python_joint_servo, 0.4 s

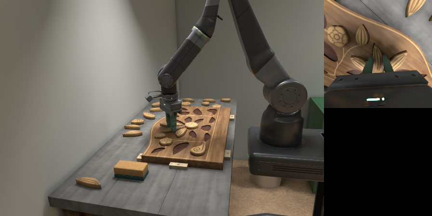R joints -10 36 103 0 41 -31, 476 9 841, 0 0 -100, 66 -75 0, 27. Torso joints 412. Base. Camera 213 954 1259, 29 -90 -32, -96 -28 -7
arm.servo_j([-0.179, 0.628, 1.800, -0.003, 0.713, -0.542])
arm.gripper.move(0.027)
torso.move(0.412)
base.move(0.000, 0.000, 0.000)

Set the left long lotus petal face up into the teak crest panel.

arm.gripper.move(0.042)
